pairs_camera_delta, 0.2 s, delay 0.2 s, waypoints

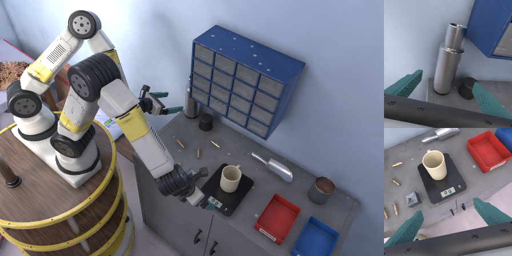R 30 241 1079, 34 35 87, 64 60 -49, 110. L -91 -126 1428, 71 -15 69, 62 61 -50, 110. Camera 1152, 5 -66 -75

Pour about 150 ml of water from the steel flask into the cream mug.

R: position x=+0 y=+0 z=+0 rotation rx=+0.1 ry=+0.2 rz=+0.2 | L: position x=+13 y=-3 z=+13 rotation rx=+0.2 ry=-0.5 rz=+0.6
